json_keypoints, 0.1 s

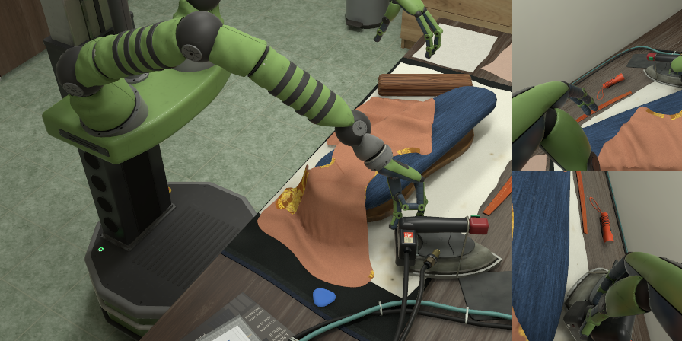R 854 -84 85, 29 -38 -88, 74 67 -4, 17, tips 17 17 147, 15 64 144, 6 33 78. L 680 241 319, 0 0 -100, -100 0 0, 118, tips 15 27 141, 23 -110 144, 6 -110 144. Camera 1258 -1118 1199, -47 59 -66, 82 57 -7
{"right": {"points": [819.1, -38.2, 191.0, 840.2, -95.9, 86.3, 867.6, -71.2, 84.7], "thumb": [17.1, 16.7, 146.7], "index": [14.6, 64.1, 144.1], "middle": [6.2, 33.2, 78.2]}, "left": {"points": [680.1, 241.1, 439.4, 610.8, 241.2, 319.6, 748.9, 241.1, 319.3], "thumb": [15.1, 27.5, 140.9], "index": [23.2, -110.2, 143.8], "middle": [6.1, -110.3, 143.7]}}

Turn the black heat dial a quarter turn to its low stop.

{"right": {"points": [829.1, -30.3, 192.7, 838.3, -92.1, 88.4, 872.3, -71.6, 86.8], "thumb": [15.4, 15.3, 146.7], "index": [14.6, 66.1, 144.1], "middle": [6.3, 33.4, 80.0]}, "left": {"points": [680.0, 241.3, 439.6, 610.8, 241.4, 319.6, 748.9, 241.3, 319.5]}}
